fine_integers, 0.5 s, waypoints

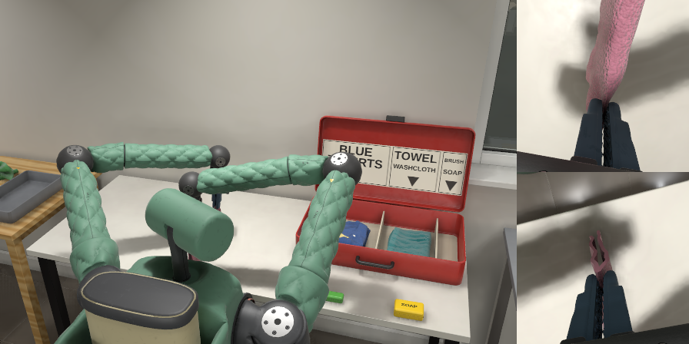R 534 224 151, -1 10 -99, 0 99 10, 4. L 764 226 151, 0 10 -99, 0 99 10, 4. Base. Camera -813 -510 1146, 84 30 -44, 32 -95 -3
53394,22374,15123,6,-31308,-1577,400,76400,22574,15071,28,-31325,-1635,403,0,0,0

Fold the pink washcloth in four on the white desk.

53324,20357,13961,127,-31230,-2782,0,76471,20480,13888,80,-31249,-2838,0,0,-4,0
